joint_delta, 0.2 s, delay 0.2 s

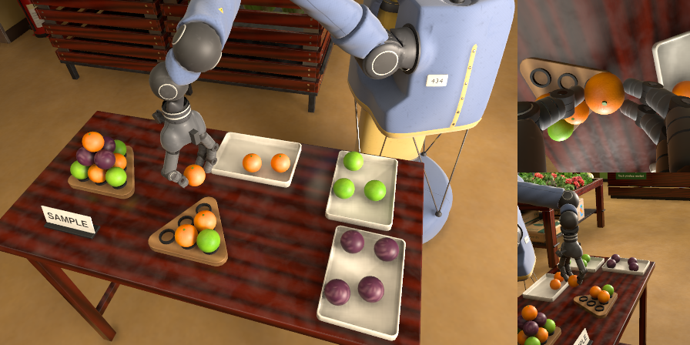R joints 2 136 -22 90 -71 46 -45, 484 -850 135, 0 0 -100, -68 74 0, 46, tips 0 -35 176, 15 33 178, -15 33 178. Torso joints 338. Base. Camera 1162 -738 833, -68 5 -73, 13 99 -6

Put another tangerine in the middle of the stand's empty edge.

R383501537381517543419485t500508498i500493498m500495499 T499 B500500500
